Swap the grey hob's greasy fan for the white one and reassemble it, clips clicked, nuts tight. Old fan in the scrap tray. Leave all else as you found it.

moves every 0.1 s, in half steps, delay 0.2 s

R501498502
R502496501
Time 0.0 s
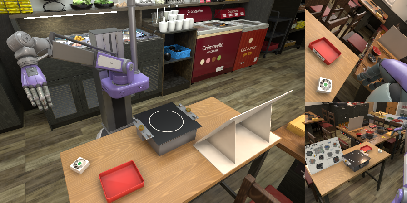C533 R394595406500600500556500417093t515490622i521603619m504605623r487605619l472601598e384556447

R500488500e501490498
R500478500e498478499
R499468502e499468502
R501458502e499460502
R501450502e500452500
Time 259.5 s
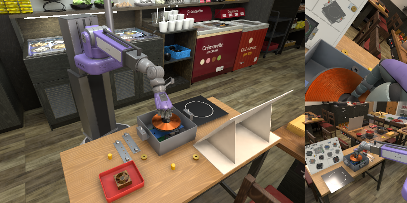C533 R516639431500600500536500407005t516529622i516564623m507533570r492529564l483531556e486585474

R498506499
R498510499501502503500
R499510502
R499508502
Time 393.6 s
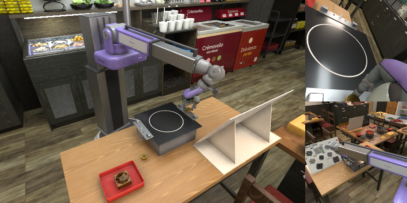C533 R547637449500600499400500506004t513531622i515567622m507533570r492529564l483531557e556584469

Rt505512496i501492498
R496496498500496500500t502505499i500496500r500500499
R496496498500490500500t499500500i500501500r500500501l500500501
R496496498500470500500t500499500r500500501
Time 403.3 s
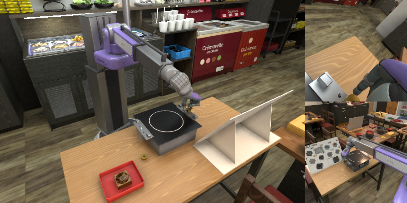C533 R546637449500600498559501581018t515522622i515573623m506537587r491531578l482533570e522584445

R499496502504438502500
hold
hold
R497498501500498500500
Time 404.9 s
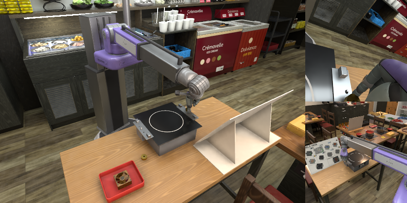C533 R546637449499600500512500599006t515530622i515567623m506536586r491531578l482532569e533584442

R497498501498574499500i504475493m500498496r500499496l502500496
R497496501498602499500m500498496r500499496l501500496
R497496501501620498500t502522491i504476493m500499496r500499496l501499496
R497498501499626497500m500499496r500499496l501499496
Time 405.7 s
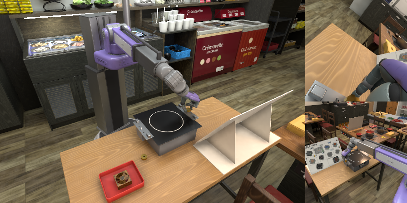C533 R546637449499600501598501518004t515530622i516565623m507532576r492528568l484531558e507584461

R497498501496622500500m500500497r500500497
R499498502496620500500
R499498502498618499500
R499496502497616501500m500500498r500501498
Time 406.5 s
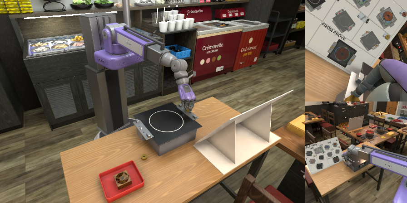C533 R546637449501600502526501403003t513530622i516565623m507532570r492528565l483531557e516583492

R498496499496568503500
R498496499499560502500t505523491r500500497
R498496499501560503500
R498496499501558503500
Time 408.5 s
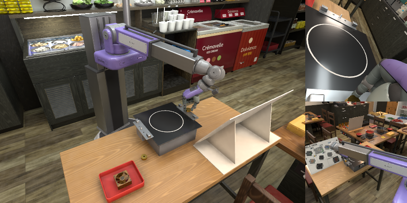C533 R546637449499600500400499505004t512530622i515565623m507532570r492528564l483531557e556584468

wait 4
Rt505512496i501488497r500500499
Rt499500500i500501500r500501500l501500500
Rt500499500r499500500l500500499
Rr500500499l499500500
Rt501500500i500501500l500500501
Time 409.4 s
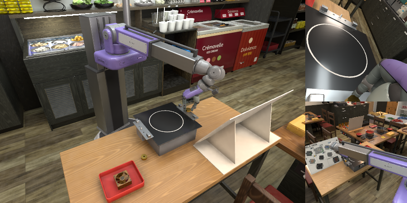C533 R546637449499600500400499505005t512529622i515566623m507532570r493529564l483531557e556585468

Rt501499500l500500501
Rt502495500i500505500m500500501r500500501l501500501
Rt503492500i500507500m500500506r499501507l500499505
Rt502495500i499505500m500502511r499501506l500501509
Rm500501508r499503507l500501506
R497488501t501501500i500499500r499501506l500502508
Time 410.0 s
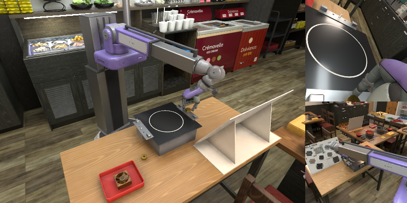C533 R546637449499600500400499505013t513523622i515572623m507532572r492529566l483530558e556584468

R497468501i500499500m500501503r500500505
R488456492500486500500m500501503r500500504l500501506
R473458475500462500500m500501503r500501502l500501502
R457468457498438499500m500501503l500501502
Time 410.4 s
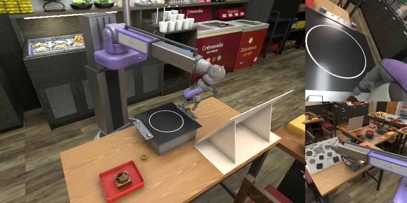C533 R546634449499600500400499505016t515522622i515573623m507533581r492530576l482532568e555581469

R446484447498424499500m499501503
R441494445498418499500
R440498442500414500500m500501502
R440498442498412499500m500502502
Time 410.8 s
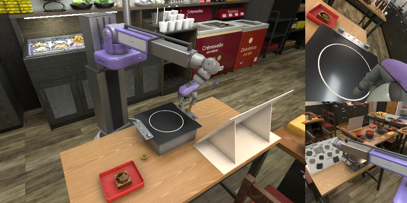C533 R540629442500600500404500471017t515522622i515573623m507534584r491531578l482532570e547577471

R440498442497414501500
R437498443497414501500
R437498443498414499500
R437500443499414497500
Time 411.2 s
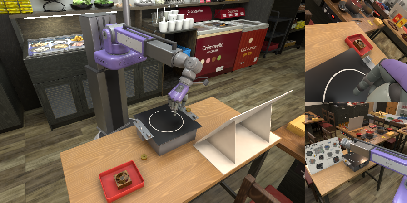C533 R527629430500600501440500420018t515522622i515573623m506536587r491532578l482532570e522577473

R440500442496414498500
R440498442496414498500
R440498442496414498500
R438498441499414497500
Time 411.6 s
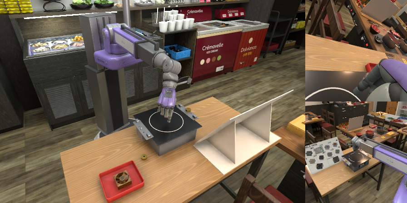C533 R518629420499600501487501401018t515522622i515573623m506536587r491532578l482532570e505577469

R439500439499414497500
R439498439499414497500
R441500440499416497500
R441510440499416497500
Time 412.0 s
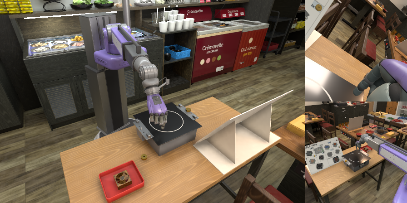C533 R505629407499600500549501413018t515522622i515573623m506536587r491532578l482532570e478577451

R441530440499414497500
R446558447501422498500
R459586458501440498500
R472596472500460500500
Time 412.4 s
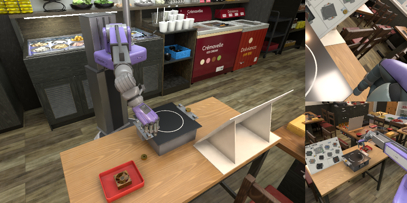C533 R495631397500600500585500447018t515522622i515573623m506536587r491532578l482532570e465579434

R484588487500480500500
R495562497500492500500
R499530502
hold
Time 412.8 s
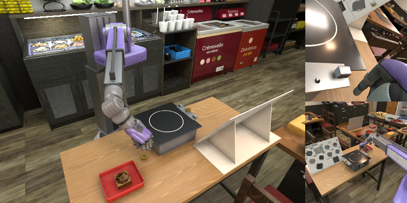C533 R489648391500600500597500475018t515522622i515573623m506536587r491532578l482532570e458594419

hold
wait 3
R501496503
hold
hold
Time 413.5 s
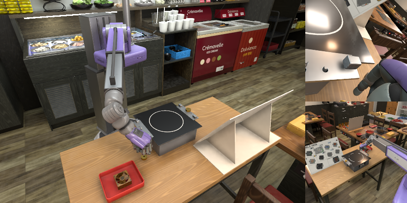C533 R489653391500600500597500476018t515522622i515573623m506536587r491532578l482532570e458598419

hold
R500518500500502500500
R503536499
R502544501500502500500
R499536502
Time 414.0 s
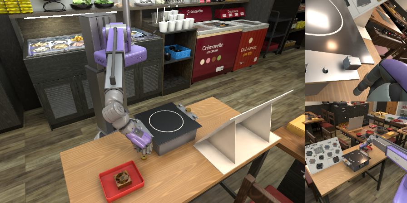C533 R490654391500600500597500475018t515522622i515573623m506536587r491532578l482532570e459601419

R499520502
hold
hold
hold
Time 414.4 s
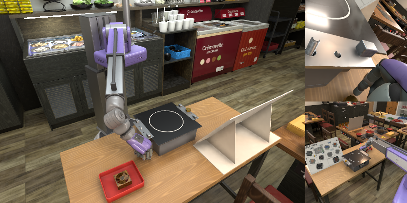C533 R490661391500600500597500475018t515522622i515573623m506536587r491532578l482532570e459605419

Rt500503500i500498500
Rt500505500i500497500
Ri500497500
Rt500504500i500497500
Rt500504500i500497500
Rt500504500i500496500
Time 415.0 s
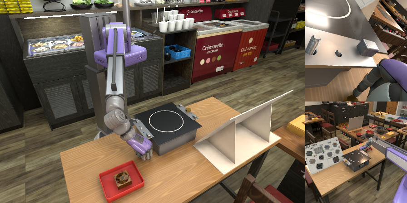C533 R490661391500600500597500474012t515526622i515570623m506537587r491532578l482532570e459605419

Rt500504500i500496500
Rt500501500i500499500
Rt501505498i501494499m500499499r500499498
Rt501511496i502489498m500498496r500499496l501499497
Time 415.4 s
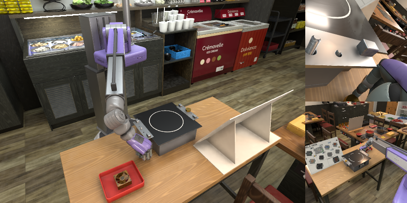C533 R490661391500600500597500474008t515529622i515567623m506537587r491532578l482532570e459605419

Rt501514495i502486497l501499496
Rt501513496m500498496r500499496l502499496
Rm500498496r500499496l502500496
Rm500498496r500499496l501500496
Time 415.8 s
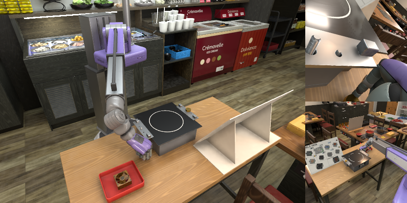C533 R490661391500600500597500474005t515530622i515566623m506535583r492531575l483531567e459605419

Rm500499496r500499496l501499496
Rm501499496r500499496l500499496
Rm501499496r500499496l500500496
R499496502m500499496r500499496
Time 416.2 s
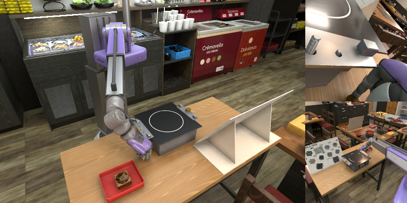C533 R490661391500600500597500474004t515530622i515566623m506533579r492529571l484531561e459605419

R499490502m500499496r500499496l500500498
R499478502m500499496r500500496
R499454502
R499430502m500500497r500500497
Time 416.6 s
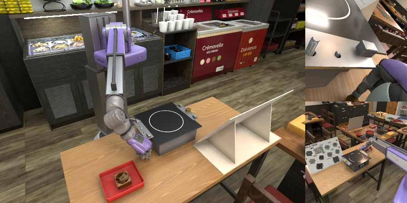C533 R490660391500600500597500474004t515530622i515566623m507532574r492528567l483531558e459605419

R499402502
R499388502500498500500
R498380508500488500500
R498388517500472500500
